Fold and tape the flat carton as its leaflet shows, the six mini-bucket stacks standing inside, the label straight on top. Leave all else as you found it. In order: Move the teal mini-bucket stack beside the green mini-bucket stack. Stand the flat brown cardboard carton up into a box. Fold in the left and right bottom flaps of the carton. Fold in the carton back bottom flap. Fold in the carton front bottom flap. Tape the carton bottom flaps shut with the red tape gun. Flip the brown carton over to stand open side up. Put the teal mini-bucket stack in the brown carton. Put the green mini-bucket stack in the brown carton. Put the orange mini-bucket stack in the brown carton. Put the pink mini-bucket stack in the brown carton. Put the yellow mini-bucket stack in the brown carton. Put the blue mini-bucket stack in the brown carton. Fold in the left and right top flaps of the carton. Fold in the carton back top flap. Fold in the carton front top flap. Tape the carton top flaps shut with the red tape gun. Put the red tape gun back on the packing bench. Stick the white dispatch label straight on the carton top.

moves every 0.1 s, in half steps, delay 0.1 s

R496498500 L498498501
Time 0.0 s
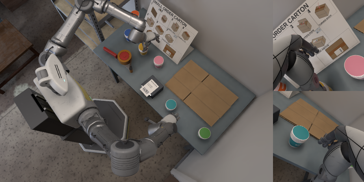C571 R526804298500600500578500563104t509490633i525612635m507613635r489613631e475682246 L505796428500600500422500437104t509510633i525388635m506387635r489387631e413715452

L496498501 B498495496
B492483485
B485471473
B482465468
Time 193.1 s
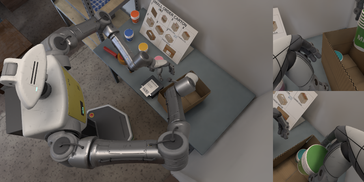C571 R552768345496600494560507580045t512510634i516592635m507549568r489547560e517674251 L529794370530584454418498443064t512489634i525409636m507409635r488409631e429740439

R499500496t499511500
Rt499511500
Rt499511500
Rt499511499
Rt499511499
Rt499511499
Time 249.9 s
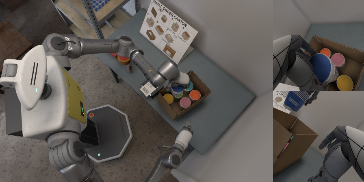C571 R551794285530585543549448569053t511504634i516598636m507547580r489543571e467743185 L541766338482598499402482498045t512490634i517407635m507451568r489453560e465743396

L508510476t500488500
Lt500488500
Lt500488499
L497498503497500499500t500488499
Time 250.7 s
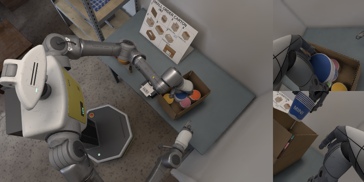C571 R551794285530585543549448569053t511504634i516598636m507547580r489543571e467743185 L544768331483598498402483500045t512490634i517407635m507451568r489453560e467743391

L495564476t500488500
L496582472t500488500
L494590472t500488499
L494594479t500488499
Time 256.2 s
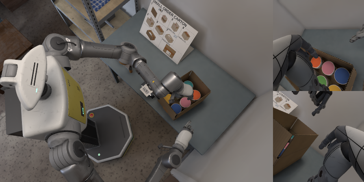C571 R551794285530585543549448569053t511504634i516598636m507547580r489543571e467743185 L544769325483598498401483500052t511496634i516402635m507453580r489456571e468743387

Lt497520497i503477492m498485525r499500514
Lt496532490i506467485m498449541r497475542
Lt496534483i508464479m500415528r497426546
Lt498524484i506477484m501424509r497403521
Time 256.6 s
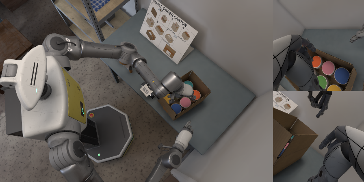C571 R551794285530585543549448569053t511504634i516598636m507547580r489543571e467743185 L544769325483598498402483500104t507521629i520375625m505425616r488448601e468743387

Li503488490m502455493r501424496
Lt500505495m501481492r503465486
Lr503490494
Lm500495497
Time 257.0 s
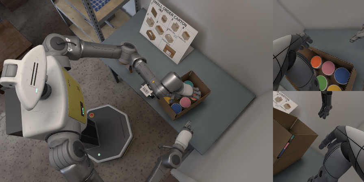C571 R551794285530585543549448569053t511504634i516598636m507547580r489543571e467743185 L544769325483598498402483501104t506538615i525358612m506360614r488359610e468743387

Rt500498500i501502500m500500505r500500501
Rt499494501i504507501m499503522r500498514
Rt498489500i506510500m498525545r498511541
Rt498489499i507510499m499557548r498542557
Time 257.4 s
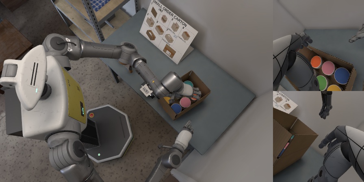C571 R551794285530585543549448569059t510500634i518604636m506547594r490541579e467743185 L544769325483598498402483500104t506539615i525358612m506358612r489357609e468743387

Rt499492498i506507498m501555532r498568544
Rm502541511r500560519
Rt500498500i501502500m501519501r502528503
Rr501512499
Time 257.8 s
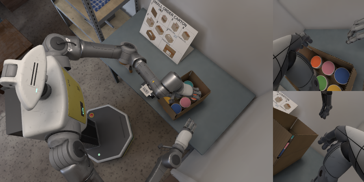C571 R551794285530585543549448569103t509490633i525612634m506606636r487607632e467743185 L544769325483598498402483500104t506539615i525358612m506358612r489357609e468743387

hold
R493496503t501505501i500495501m500497500r500500499 L500500504t500499501i500502502m500502502r500503502
R478490509500502500500t501507501i500494501m500495500r500496499 L512504519501494497500t501495504i500505506m500505506r500506506
R464484512500504500500i500494500 L520508531502488495500t501492507i500509508m500509508r500509509
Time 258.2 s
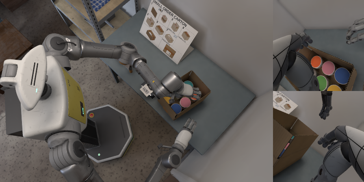C571 R550793286530585543550448569102t509492634i525610635m506611635r488611632e466743185 L545769326483599498401483500104t506539615i525359613m506358613r489358609e468743387

R460484513500506500500t501504500i500496500m500495500r500496500 L519508533502488495500t501489510i500511510m500511510r500511510
R465488514t501504500i500496500m500495500r500495500 L515508528502490495500t501489508i500511509m500511509r500511509
R468490512499504498500i500495500m500495500r500495500 L516508526500490496500t501490505i500511509m500511509r500511508
R468490512501504497500t501504500m500495500r500495500 L516508526500490496500t501490504i500511508m500511508r500511508
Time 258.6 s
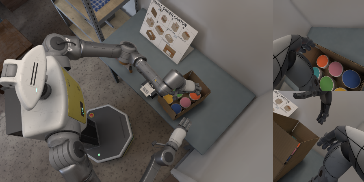C571 R543791288532585542552448568089t510499634i525603636m506604635r488605631e463743183 L549771332486599499401486491104t507526625i525371624m506371625r489371621e468743388

R468490512502504499500t501504500i500496500m500495500r500495500 L516508526502490495500i500512507m500511507r500512507e501494508
R468490512500504500500t501504500i500496500m500495500r500495500 L515506527502490495500i500512507m500511507r500511506
R469494514499506498500t501504500i500496500m500495500r500495500 L515506527500490496500i500506503m500505503r500505503
R470498516501508497500t501504500i500496500m500495500r500495500 L516506526500490496500t500498500i500505502m500505502r500503502
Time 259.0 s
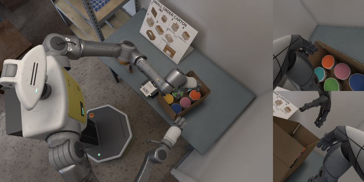C571 R537789290534585541554447565078t511504634i524598636m506598635r488599631e459745182 L554773337489599499402489484104t508517630i525384633m506384634r489385630e468743390

R470498518502510499500t501504500i500496500m500495500r500495500 L516508526502490495500t501495503
R469498519502510499500t501504500i500496500m500495500r500495500 L516508526502490495500
R469500519501510497500t501504500i500496500m500495500r500495500 L516508526500490496500t501495503
R470500518501510497500t501504500i500496500m500495500r500495500 L516506526500490496500t500497500i500497499m500501500
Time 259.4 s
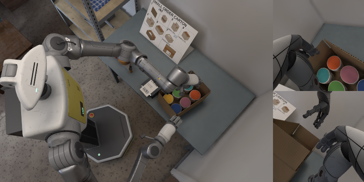C571 R531789293537584539558446561068t512508634i524593636m506592635r489593631e454751184 L558776343492600499403492476104t508513632i524392636m506387635r489386631e467743390

R470500518501512497500t501504500i500496500m500495500r500495500 L515506527502490495500t500498501i501495498m500500501
R469502519501512497500t501504500i500495500m500495500r500495500 L515506527502488495500
R469504520501510497500t501505500i500495500m500495500r500495500 L516506526502490495500
R471504520501510497500i500495500m500495500r500495500 L516506526500490496500
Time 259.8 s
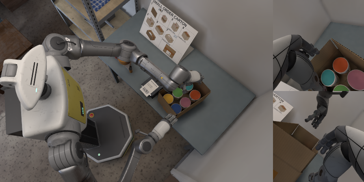C571 R525790297542583537562444555058t512513634i524588636m506586635r489587631e447758188 L562777348495600499405495468104t509510633i525392636m506387636r489386631e467743390

R471504520502510499500t501504500i500495500m500495500r500495500 L516508526500490496500m500500499
R471506520500510500500t501504500i500495500m500495500r500495500e478528526 L514508525502490495500
R474508521499510498500t501504500i500495500m500495500r500495500e480528527 L514508525502490495500
R478510521501508497500t501504500i500495500m500495500r500495500 L516508524502490495500
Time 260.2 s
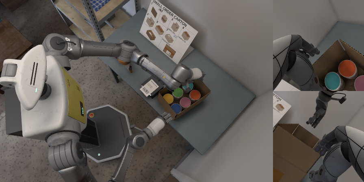C571 R519791301545582534566443550047t513518634i524581636m506580635r489580631e440765193 L566779353498600500408498462104t509510633i525392636m506387635r489386631e468743390

R481512522501508497500t501504500i501495500m500495500r500495500 L516508524500490496500
R481512522500508500500t501504500i501495500m500495500r500495500 L513510523500490496500
R479514523500506500500t501504500i500494500m500495500r500495500 L513510523502490495500
R483512522501506497500t501504500i500494500m500495500r500495500 L512510521502490495500
